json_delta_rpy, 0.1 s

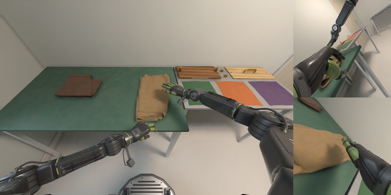R 636 -172 816, 25 18 -95, 79 54 31, 30, tips 56 104 75, 27 144 97, 4 153 102, -18 145 97, -40 122 85. L 371 -25 809, 32 -49 -81, -49 65 -58, 36, tips 15 -22 124, 24 -72 125, 6 -72 125, -10 -40 66, -21 -39 60. Base. Head 0 48. Camera 102 -1 1409, 67 0 -75, 0 -100 0

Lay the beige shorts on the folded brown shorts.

{"left": {"position": {"x": 4.4, "y": 5.5, "z": -0.2}, "rotation": {"roll": -1.2, "pitch": -0.3, "yaw": 2.5}, "grip": 0.38}}
